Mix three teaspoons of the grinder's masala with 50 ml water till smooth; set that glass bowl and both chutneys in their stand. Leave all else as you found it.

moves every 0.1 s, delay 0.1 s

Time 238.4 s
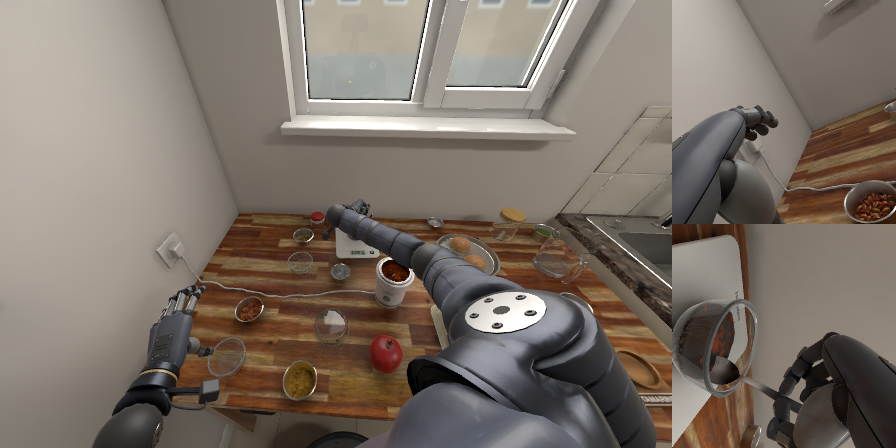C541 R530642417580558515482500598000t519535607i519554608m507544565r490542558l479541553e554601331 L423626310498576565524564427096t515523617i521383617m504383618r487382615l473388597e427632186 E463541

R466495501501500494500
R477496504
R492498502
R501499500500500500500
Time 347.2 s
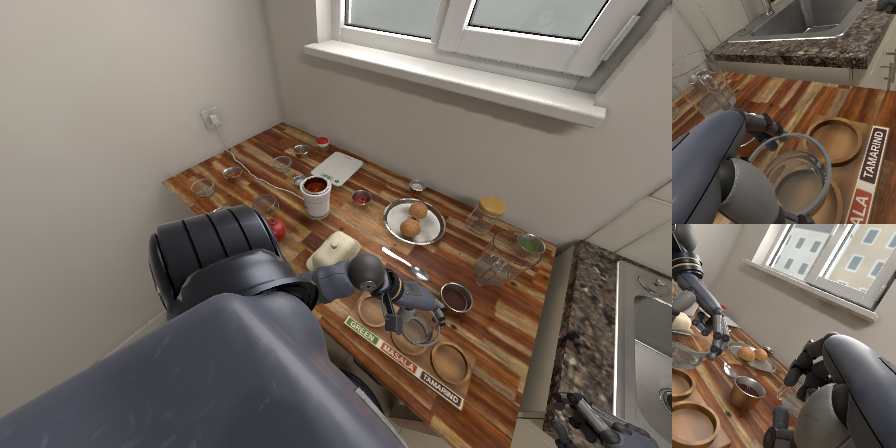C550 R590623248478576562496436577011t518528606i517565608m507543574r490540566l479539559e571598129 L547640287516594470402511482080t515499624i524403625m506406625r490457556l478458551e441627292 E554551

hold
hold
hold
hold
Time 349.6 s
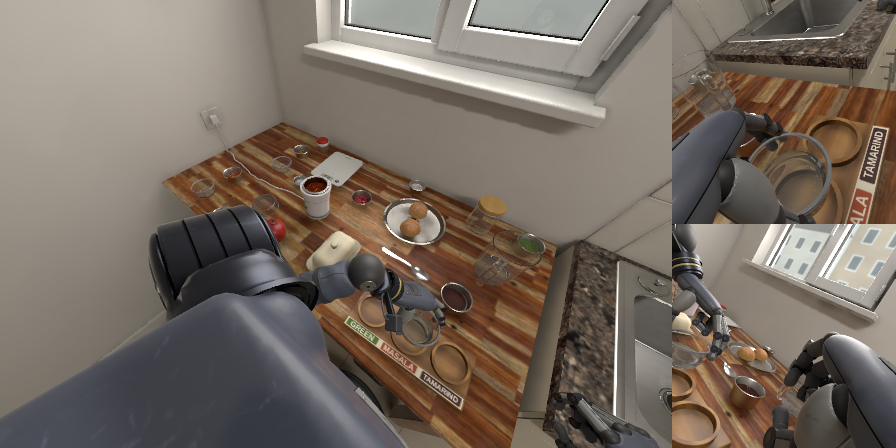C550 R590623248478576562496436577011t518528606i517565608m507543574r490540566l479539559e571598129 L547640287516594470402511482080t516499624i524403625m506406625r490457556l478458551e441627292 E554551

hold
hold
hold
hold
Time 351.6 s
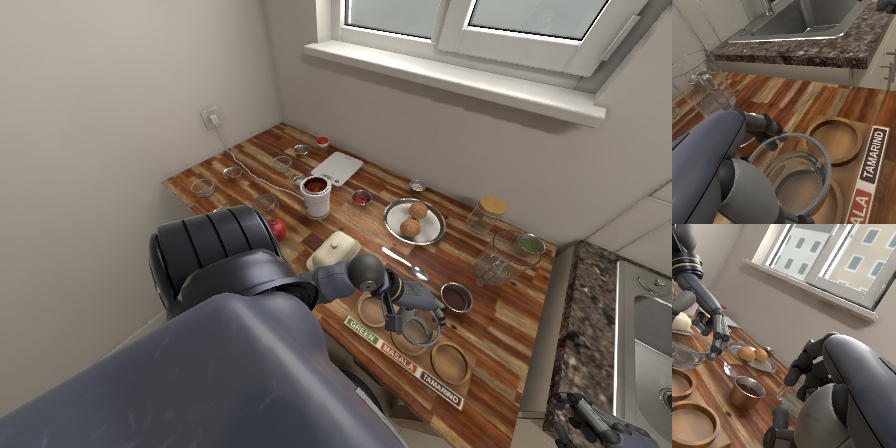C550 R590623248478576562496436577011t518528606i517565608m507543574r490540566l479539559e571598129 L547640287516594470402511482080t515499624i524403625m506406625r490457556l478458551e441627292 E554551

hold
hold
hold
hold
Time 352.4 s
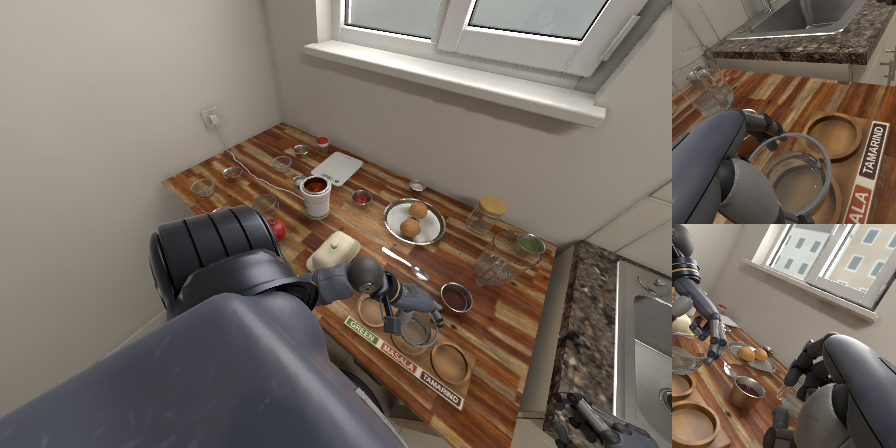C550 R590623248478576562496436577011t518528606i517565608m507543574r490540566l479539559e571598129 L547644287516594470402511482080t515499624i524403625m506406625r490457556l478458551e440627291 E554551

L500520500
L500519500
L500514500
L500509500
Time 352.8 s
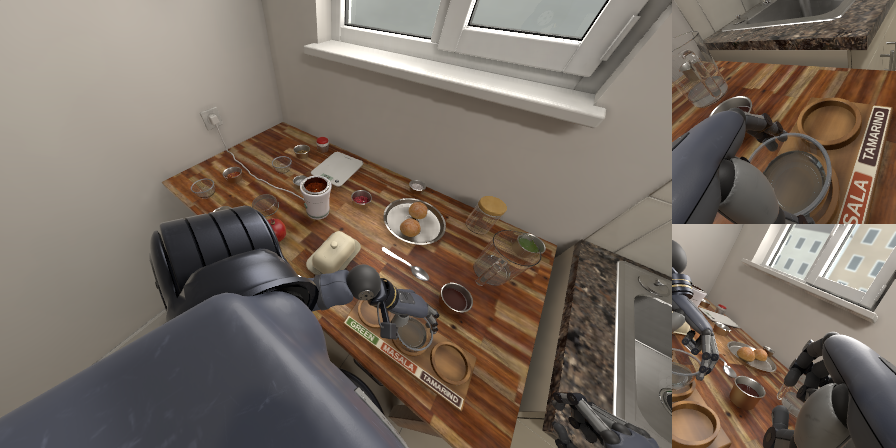C550 R590623248478576562496436577011t518528606i517565608m507543574r490540566l479539559e571598129 L547652287516594470402511482080t515499624i524403625m506406625r490457556l478458551e438626290 E554551

hold
L499501499
hold
hold
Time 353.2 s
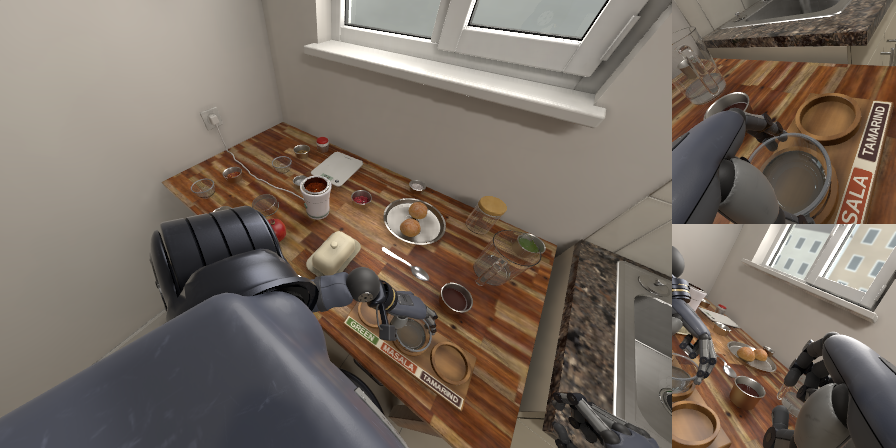C550 R590623248478576562496436577011t518528606i517565608m507543574r490540566l479539559e571598129 L547654287516594470402511482080t515499624i524403625m506406625r490457556l478458551e437626289 E554551

hold
hold
hold
hold
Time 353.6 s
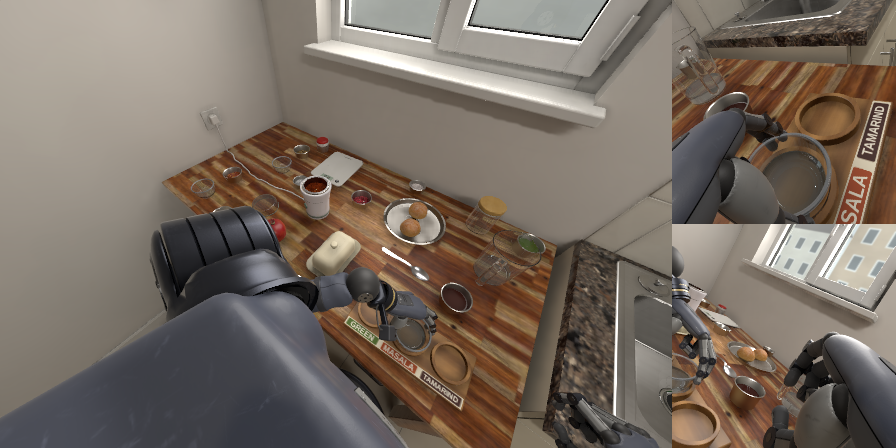C550 R590623248478576562496436577011t518528606i517565608m507543574r490540566l479539559e571598129 L547654287516594470402511482080t515499624i524403625m506406625r490457556l478458551e437626289 E554551

hold
hold
hold
hold
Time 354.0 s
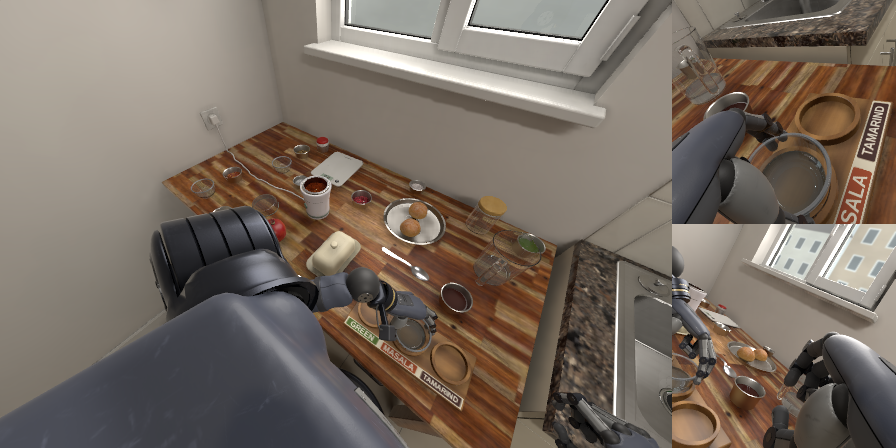C550 R590623248478576562496436577011t518528606i517565608m507543574r490540566l479539559e571598129 L547654287516594470402511482080t515499624i524403625m506406625r490457556l478458551e437626289 E554551

hold
hold
Lt501490501i499508501m500503500
Lt501500500i500501500m500501500
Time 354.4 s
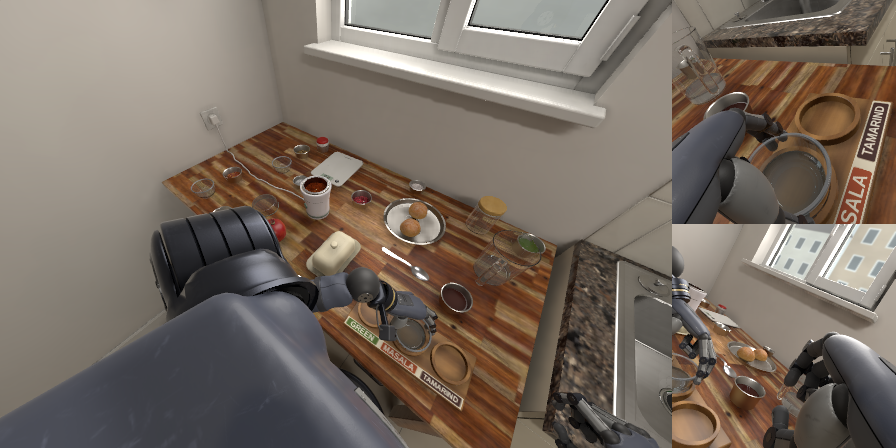C550 R590623248478576562496436577011t518528606i517565608m507543574r490540566l479539559e571598129 L547654287516594470402511482080t515499624i524403625m506406625r490457556l478458551e437626289 E554551

Lt500501500i500498500m500498500
L500500500t500502500i500497500m500497500
Lt500503500i500496500m500496500
Lt500509500i500495500m500492500r500501502l500501501
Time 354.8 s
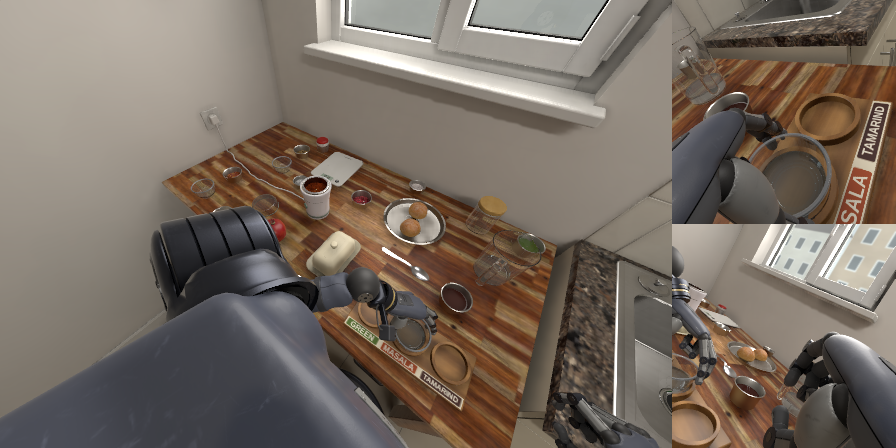C550 R590623248478576562496436577011t518528606i517565608m507543574r490540566l479539559e571598129 L547654287516594470402511482086t515502624i524399625m506403625r490457556l478458551e437626289 E554551

Lt500510499i500495499m500492500r501503503l501502505
Lt500507499r500502506l500502503
Lt500502500i499500500r500501504l501502505
Ll500500503
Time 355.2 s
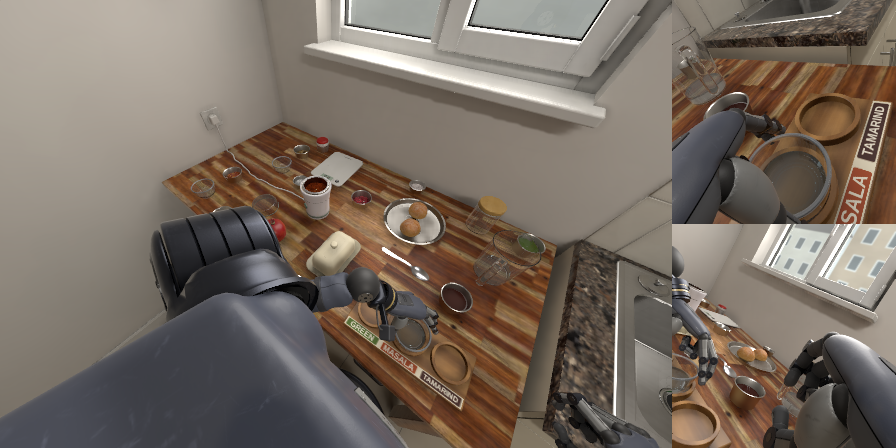C550 R590623248478576562496436577011t518528606i517565608m507543574r490540566l479539559e571598129 L547654287516594470402511482096t515512623i524394624m506395625r490460559l478460554e437626289 E554551

Li500501500r500500502
Lr500500502l500500502
L499496502r500500502
L498490504t500499500r500500502
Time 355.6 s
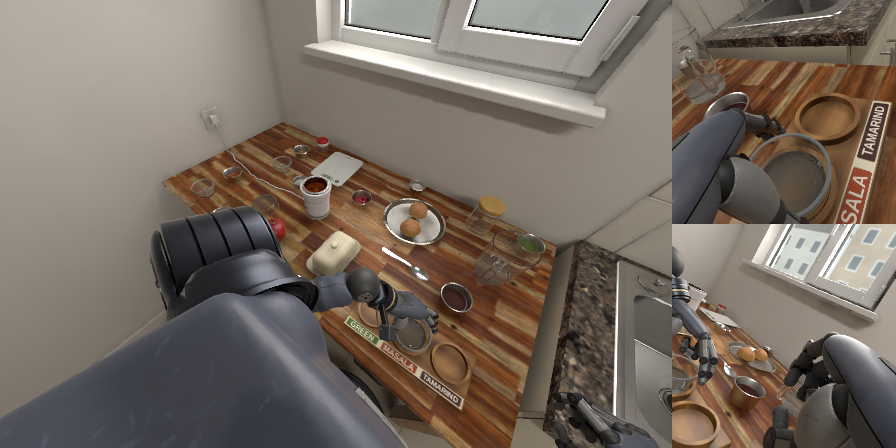C550 R590623248478576562496436577011t518528606i517565608m507543574r490540566l479539559e571598129 L547654287516594470402511482096t515512623i524395624m506395625r490460563l478460558e437626289 E554551

L496480506r500500502l501500501
L494470509r500500502
L494470510
L496479507r500500501
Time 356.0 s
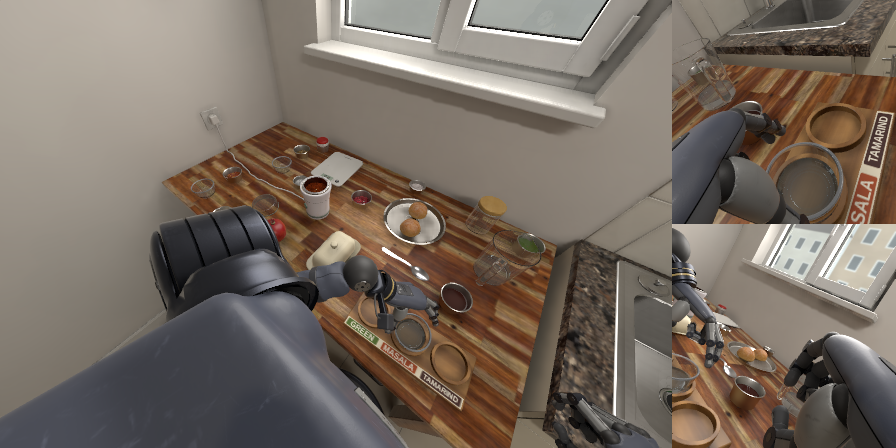C550 R590623248478576562496436577011t518528606i517565608m507543574r490540566l479539559e571598129 L545646289517594470402511482096t515512623i524395624m506395625r490460565l479460559e437625293 E554551

L498490503
L499496501
hold
hold
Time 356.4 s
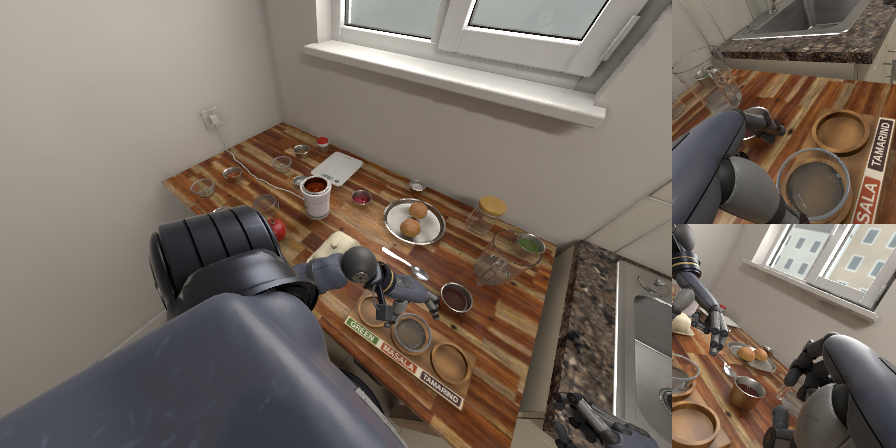C550 R590623248478576562496436577011t518528606i517565608m507543574r490540566l479539559e571598129 L544640291516594470402511482096t515511623i524395624m506395625r490460566l479460559e437624296 E554551

hold
E496501
E477505
E446511
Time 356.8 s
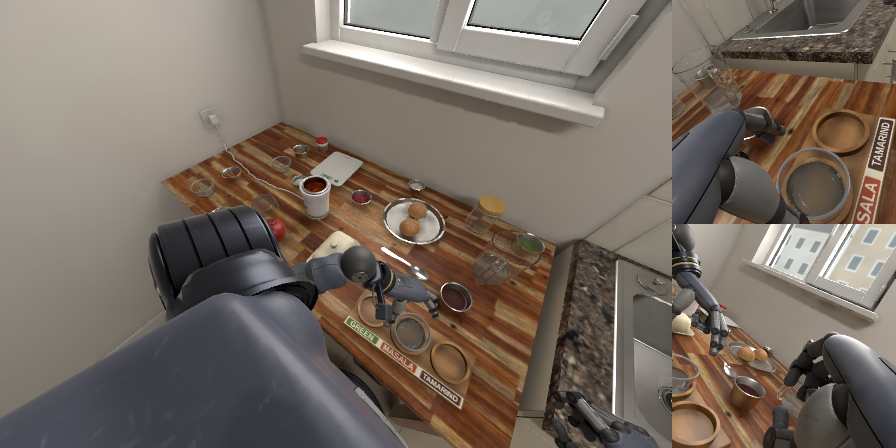C551 R590623248478576562496436577011t518528606i517565608m507543574r490540566l479539559e571598129 L544640291517594470402511482096t515511623i524395624m506395625r490460566l479460559e437624295 E553551

E413517
E392521
E389522
E406518
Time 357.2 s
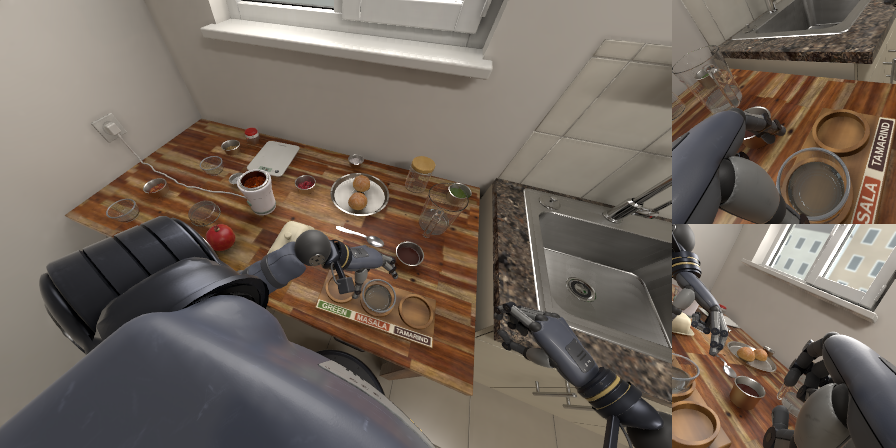C555 R577621281458576550468436570011t518528606i517565608m507543574r490540566l479539559e602596163 L519639305526594478415511448096t515511623i524395624m506395625r490460566l479460559e417623270 E532555

E439512
hold
hold
hold
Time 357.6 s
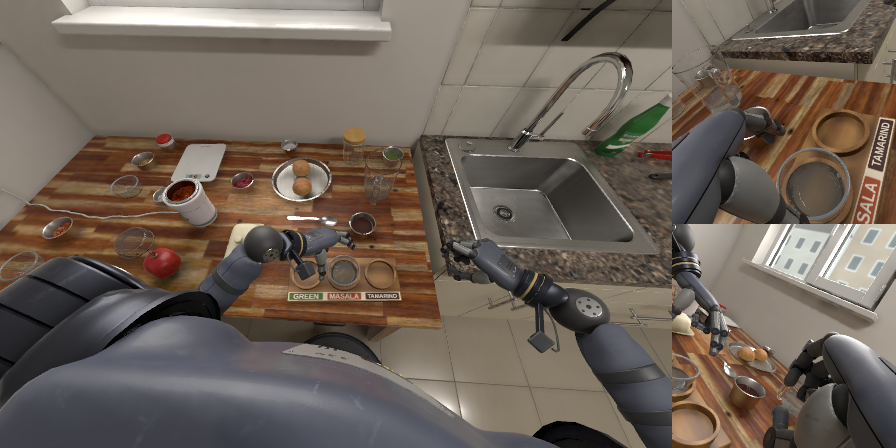C558 R561621300446576537451436560011t518528606i517565608m507543574r490540566l479539559e616595193 L499638308531594485432511428096t515511623i524395624m506395625r490460566l479460559e410622249 E517558

hold
hold
hold
hold
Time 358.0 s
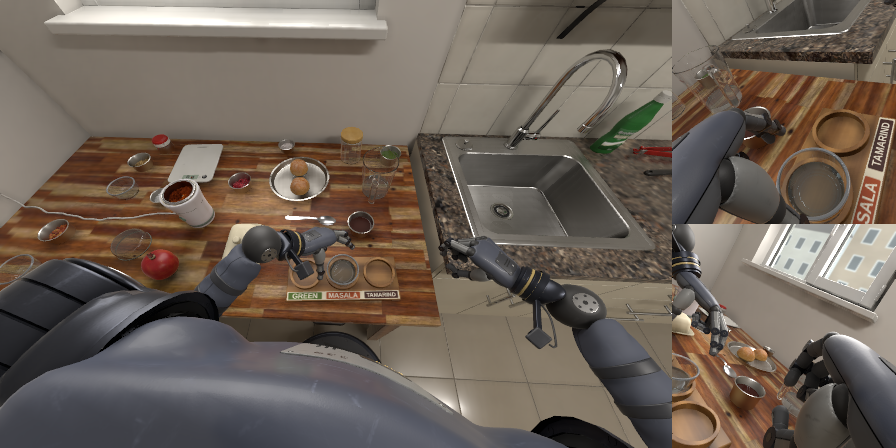C558 R561620301446576536451436559011t518528606i517565608m507543574r490540566l479539559e617595195 L498638308531594486433511427096t515511623i524395624m506395625r490460566l479460559e410622248 E517558

hold
hold
hold
hold
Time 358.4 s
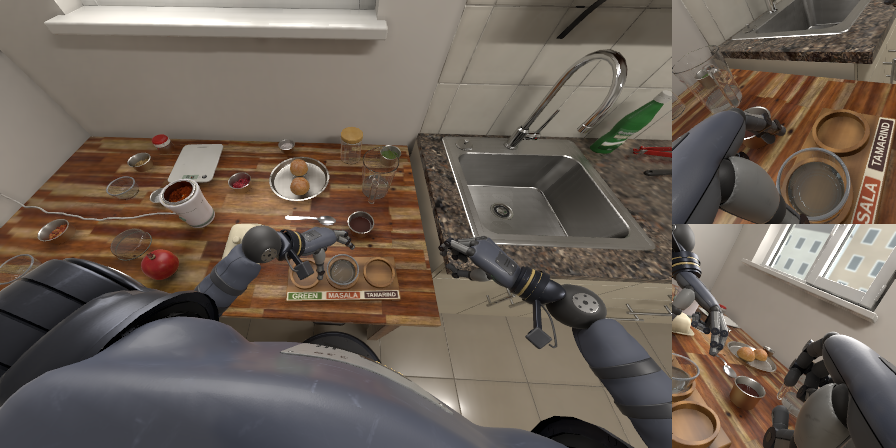C558 R561620301446576536451436559011t518528606i517565608m507543574r490540566l479539559e617595195 L498638308531594486433511427096t515511623i524395624m506395625r490460566l479460559e410622248 E517558

hold
hold
hold
hold
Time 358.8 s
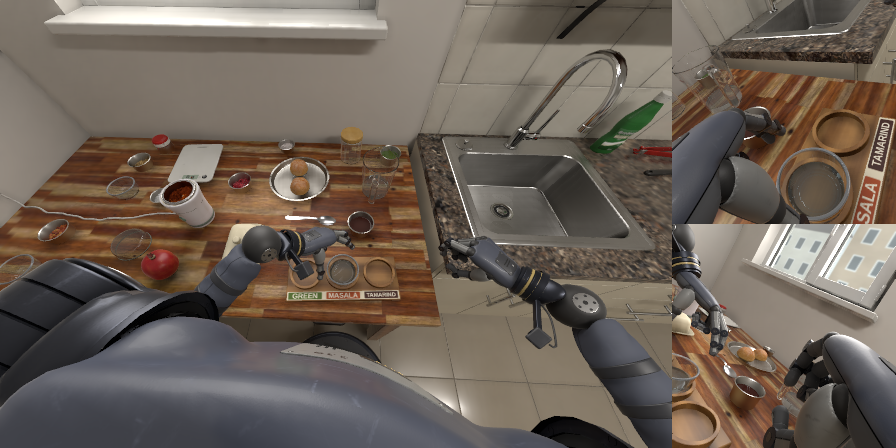C558 R561620301446576536451436559011t518528606i517565608m507543574r490540566l479539559e617595195 L498638308531594486433511427096t515511623i524395624m506395625r490460566l479460559e410622248 E517558

hold
hold
L504500510500498500500t500499501i500501501m500501500
L507500521500496500500t500501500i500499500m500499500
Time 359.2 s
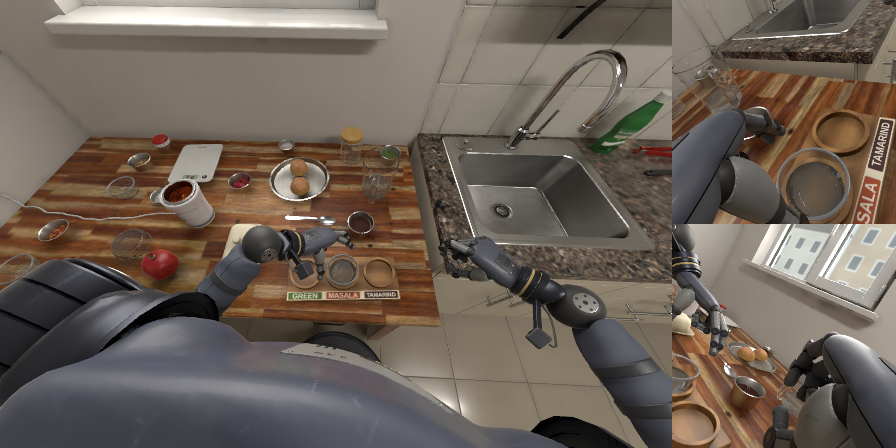C558 R561620301446576536451436559011t518528606i517565608m507543574r490540566l479539559e617595195 L498638308531594486433511427096t515511623i524395624m506395625r490460566l479460559e410622248 E517558

L512500533499494500500e525511521
L515500542499492500500e531512526
L517500546500491500500
L517500546501491500500
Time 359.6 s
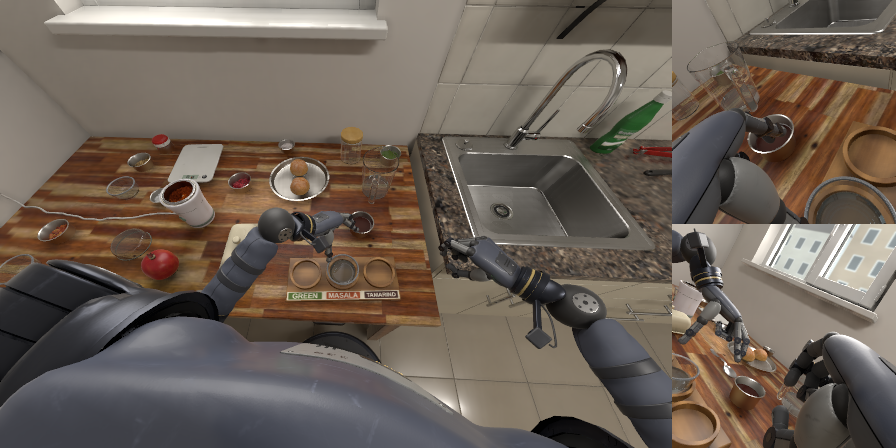C558 R561620301446576536450436559011t518528606i517565608m507543574r490540566l479539559e617595195 L503638324533594488441510420096t515512623i524396625m506394625r490460566l479460559e419626256 E517558

L516500545501491500500
L516500543501492500500
L513500535501494500500
L510500525501495500500e512497518
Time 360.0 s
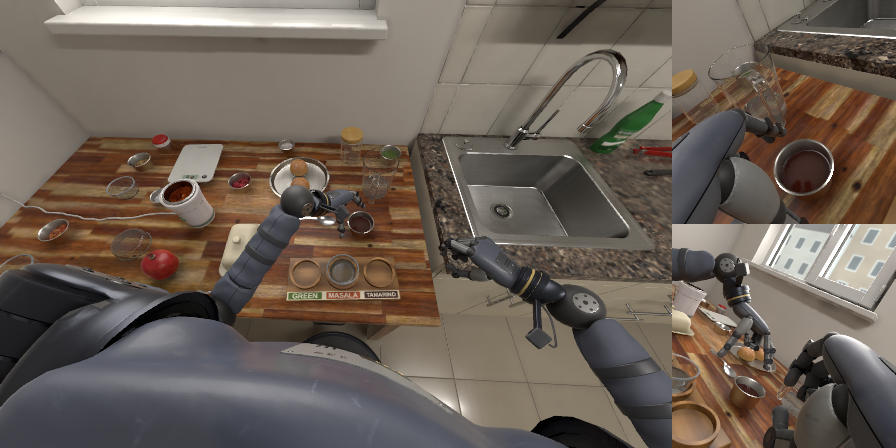C558 R561620301446576536450436559011t518528606i517565608m507543574r490540566l479539559e617595195 L510638341534594492450511414096t515512623i524397625m506394625r490460566l479460559e432627269 E517558

L505500513l500501500e503498511
L501499504
hold
hold
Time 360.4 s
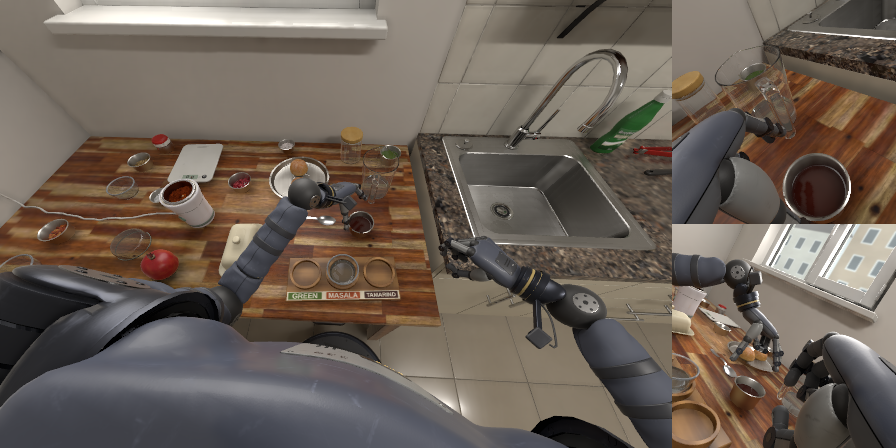C558 R561620301446576536451436559011t518528606i517565608m507543574r490540566l479539559e617595195 L512638348534594494453511412096t515512623i524397625m506394625r490460566l479461559e435626275 E517558

hold
hold
hold
hold
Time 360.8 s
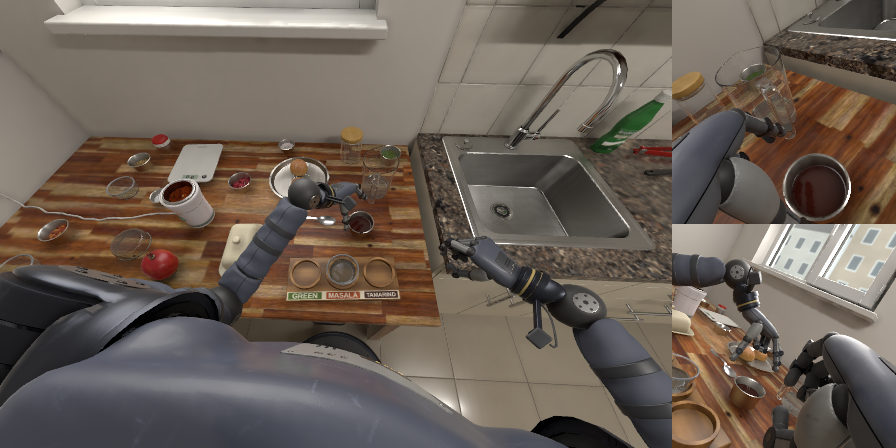C558 R561620301446576536451436559011t518528606i517565608m507543574r490540566l479539559e617595195 L512638348534594494453512412096t515512623i524397625m506394625r490460566l478461559e435627275 E517558

hold
hold
hold
hold
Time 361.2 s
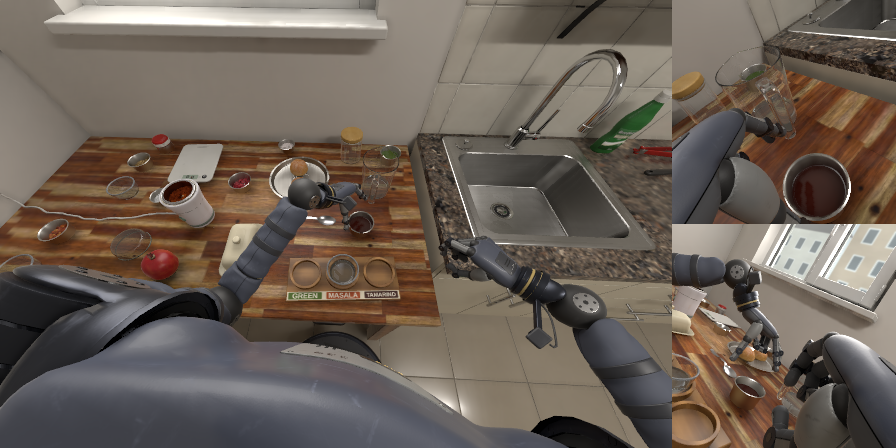C558 R561620301446576536451436559011t518528606i517565608m507543574r490540566l479539559e617595195 L512638348534594494453512412096t515512623i524397625m506394625r490460566l478461559e435627275 E517558

hold
hold
hold
hold
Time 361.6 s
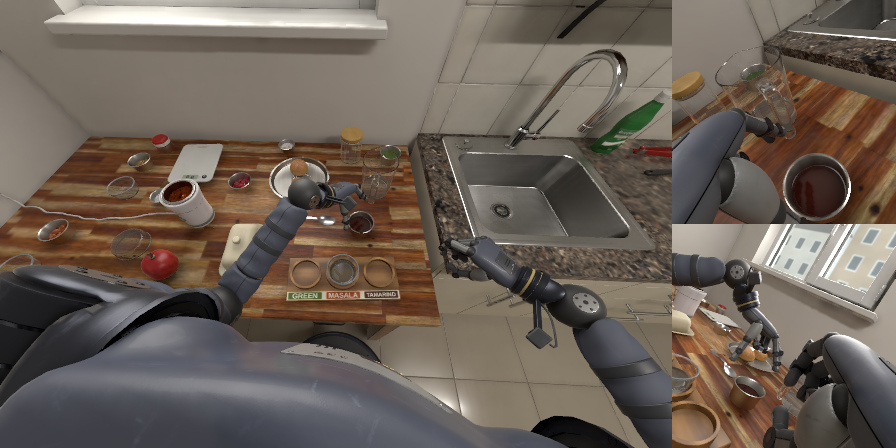C558 R561620301446576536451436559011t518528606i517565608m507543574r490540566l479539559e617595195 L512638348534594494453512412096t515512623i524397625m506394625r490460566l478461559e435627275 E517558

hold
hold
hold
hold
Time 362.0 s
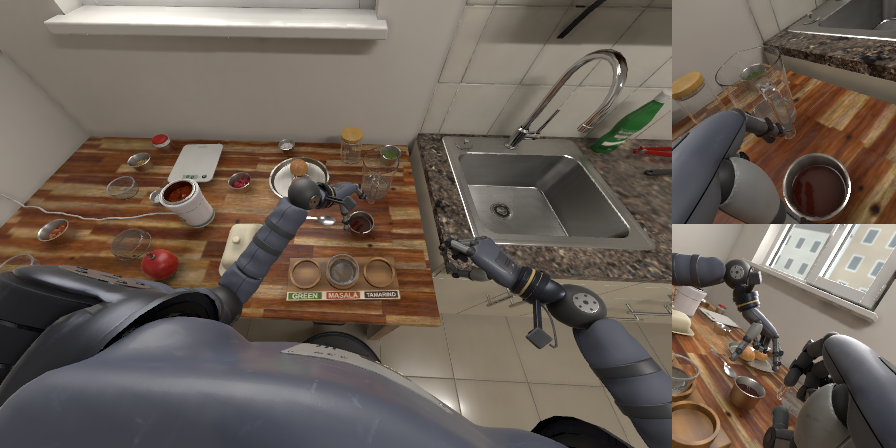C558 R561620301446576536451436559011t518528606i517565608m507543574r490540566l479539559e617595195 L512638348534594494453512412096t515512623i524397625m506394625r490460566l478461559e435627275 E517558

hold
hold
hold
hold
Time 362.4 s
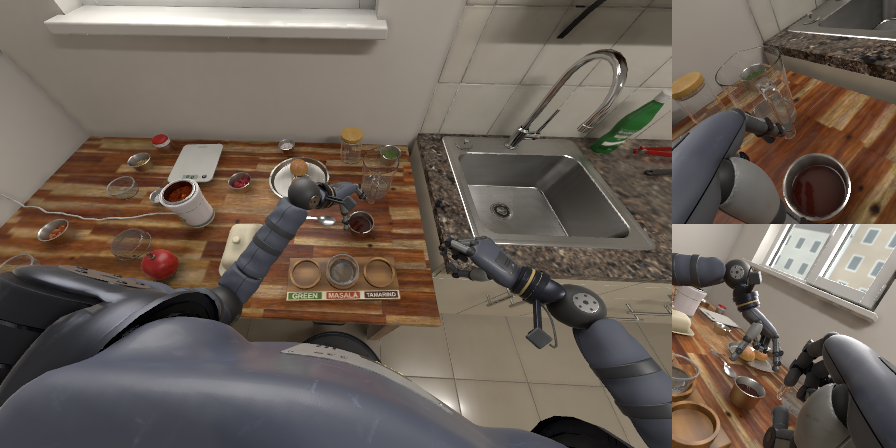C558 R561620301446576536451436559011t518528606i517565608m507543574r490540566l479539559e617595195 L512638348534594494453512412096t515512623i524397625m506394625r490460566l478461559e435627275 E517558

hold
hold
hold
hold
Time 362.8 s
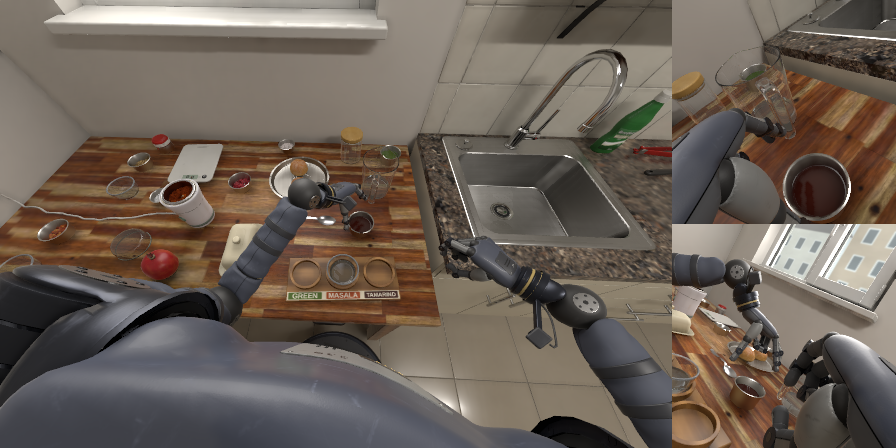C558 R561620301446576536451436559011t518528606i517565608m507543574r490540566l479539559e617595195 L512638348534594494453512412096t515512623i524397625m506394625r490460566l478461559e435627275 E517558

hold
hold
hold
hold
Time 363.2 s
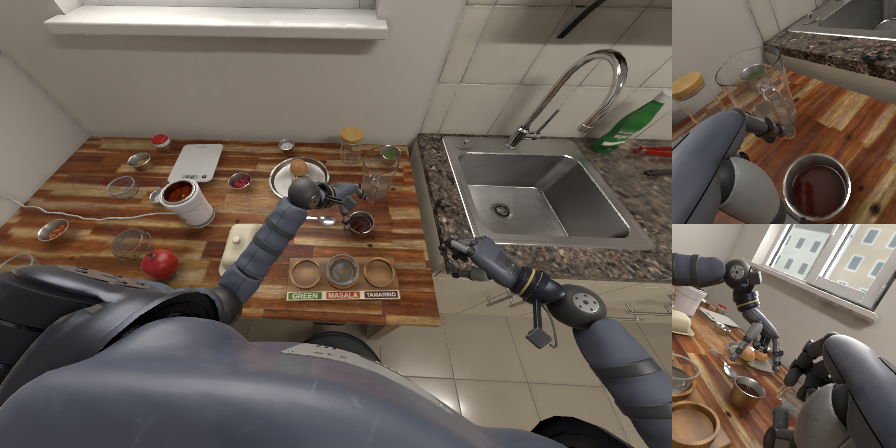C558 R561620301446576536451436559011t518528606i517565608m507543574r490540566l479539559e617595195 L512638348534594494453512412096t515512623i524397625m506394625r490460566l478461559e435627275 E517558

hold
hold
hold
hold
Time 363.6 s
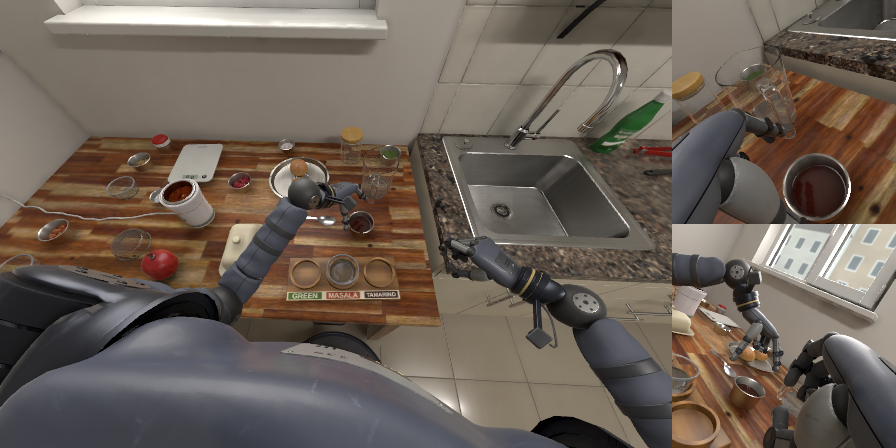C558 R561620301446576536451436559011t518528606i517565608m507543574r490540566l479539559e617595195 L512638348534594494453512412096t515512623i524397625m506394625r490460566l478461559e435627275 E517558

hold
hold
hold
hold
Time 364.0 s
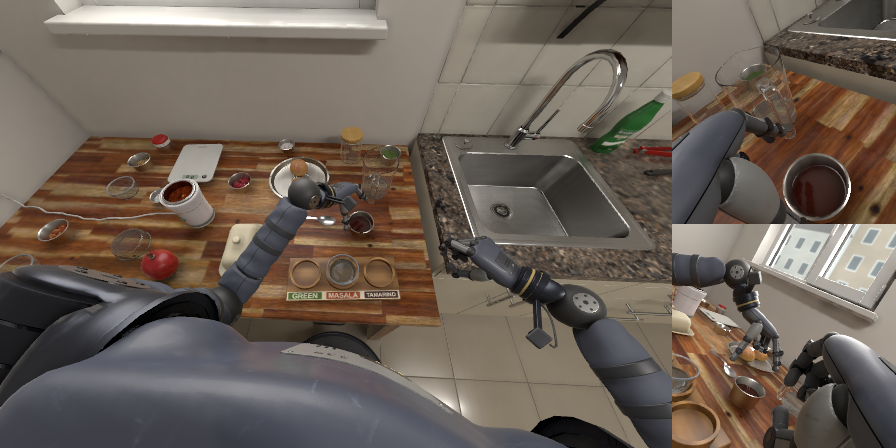C558 R561620301446576536451436559011t518528606i517565608m507543574r490540566l479539559e617595195 L512638348534594494453512412096t515512623i524397625m506394625r490460566l478461559e435627275 E517558

hold
hold
hold
hold
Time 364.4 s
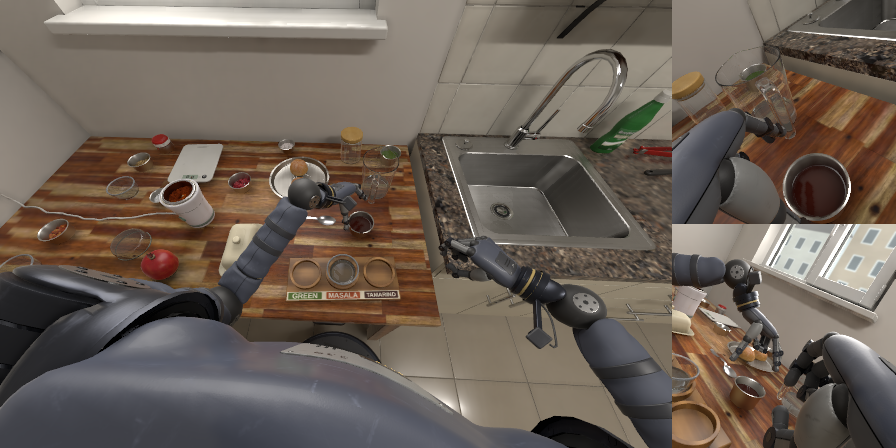C558 R561620301446576536451436559011t518528606i517565608m507543574r490540566l479539559e617595195 L512638348534594494453512412096t515512623i524397625m506394625r490460566l478461559e435627275 E517558

hold
hold
hold
hold
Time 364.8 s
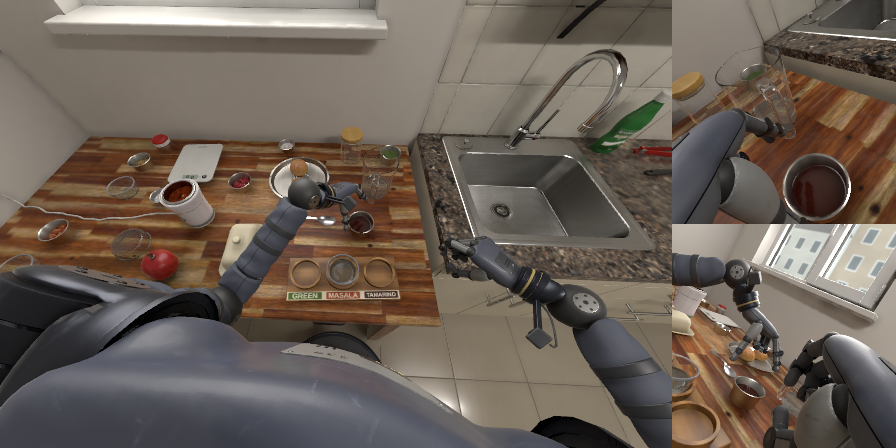C558 R561620301446576536451436559011t518528606i517565608m507543574r490540566l479539559e617595195 L512638348534594494453512412096t515512623i524397625m506394625r490460566l478461559e435627275 E517558

hold
hold
hold
hold
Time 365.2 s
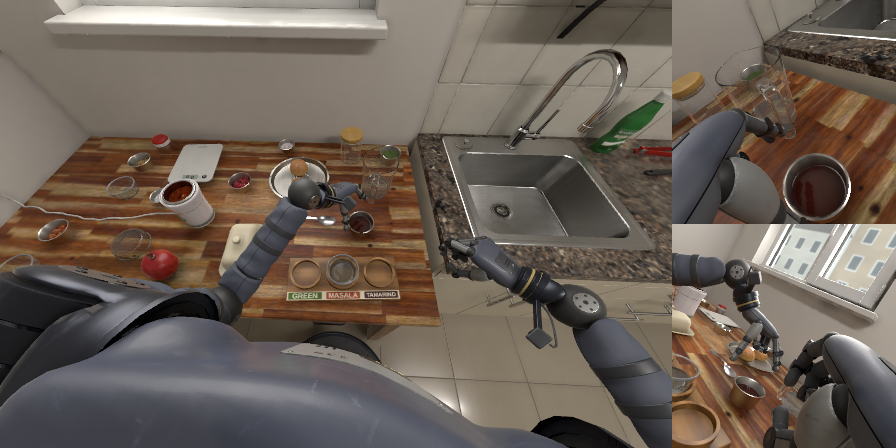C558 R561620301446576536451436559011t518528606i517565608m507543574r490540566l479539559e617595195 L512638348534594494453512412096t515512623i524397625m506394625r490460566l478461559e435627275 E517558

hold
hold
hold
hold
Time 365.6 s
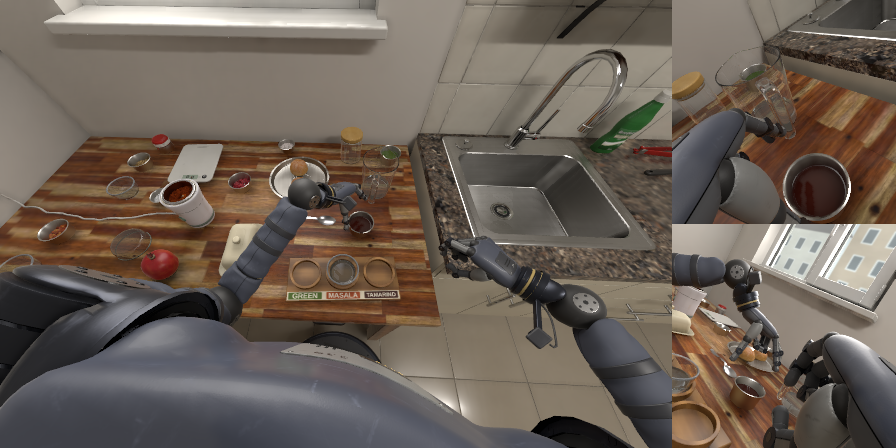C558 R561620301446576536451436559011t518528606i517565608m507543574r490540566l479539559e617595195 L512638348534594494453512412096t515512623i524397625m506394625r490460566l478461559e435627275 E517558

hold
hold
hold
hold
